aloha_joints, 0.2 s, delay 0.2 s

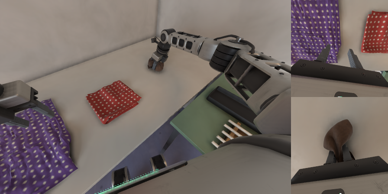R joints 78 30 -83 48 86 -67 -15, 642 -255 815, 25 15 -96, 52 -85 0, 18. L joints 124 67 -116 134 97 -83 75, 336 245 941, 12 2 -99, 20 -98 1, 55. Torso joints 346. Base. Head -17 52. Camera 112 -22 1213, 59 -18 -78, -30 -96 0
[2.170, 1.167, -2.033, 2.332, 1.687, -1.451, 1.315, 0.50, 1.367, 0.527, -1.453, 0.839, 1.504, -1.178, -0.260, 0.16, 0.346, 0.000, 0.000, 0.000, -0.301, 0.900]

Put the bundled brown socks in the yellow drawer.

[2.170, 1.167, -2.033, 2.332, 1.687, -1.451, 1.315, 0.50, 1.388, 0.530, -1.489, 0.847, 1.531, -1.171, -0.253, 0.08, 0.346, 0.000, 0.000, 0.000, -0.300, 0.900]
